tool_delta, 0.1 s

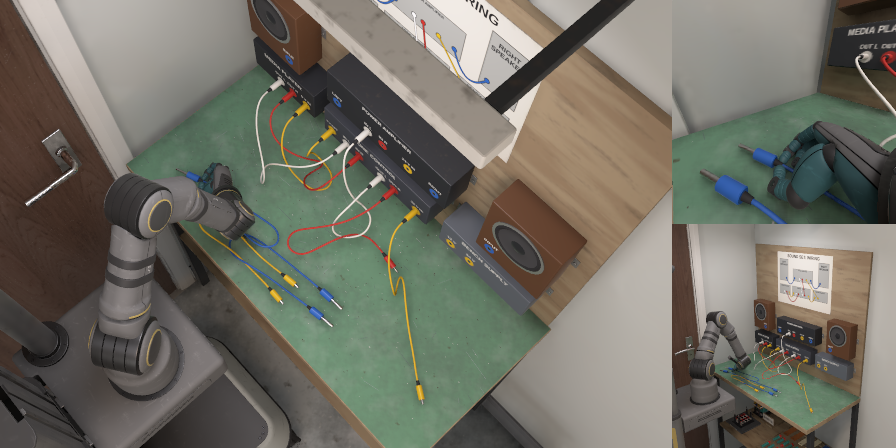R -291 1594 766, -64 73 23, 34 0 94, 0, tips 15 29 90, 16 46 92, 5 36 62. Base. Camera 1593, 0 92 39, 100 0 0

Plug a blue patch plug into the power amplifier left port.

R500500500t500502499i500497498m500500500
